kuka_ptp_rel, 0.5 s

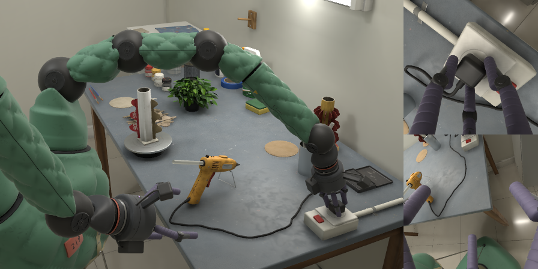R joints 10 3 43 119 104 39 6, 435 -39 1000, 45 75 -48, 86 -51 1, 102. L joints 16 61 11 56 129 -36 33, 723 391 817, 27 25 -93, 27 -95 -18, 40. Torso joints 258. Camera 736 -713 1574, -31 83 -46, 94 35 0

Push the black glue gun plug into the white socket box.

R: PTP_REL {A1 -0.03, A2 0.13, A3 -0.07, A4 -0.11, A5 -0.06, A6 -0.05, A7 0.13}
L: PTP_REL {A1 0.43, A2 1.71, A3 -0.48, A4 -1.06, A5 1.37, A6 -0.13, A7 -1.22}
L: GRIP(0.8)
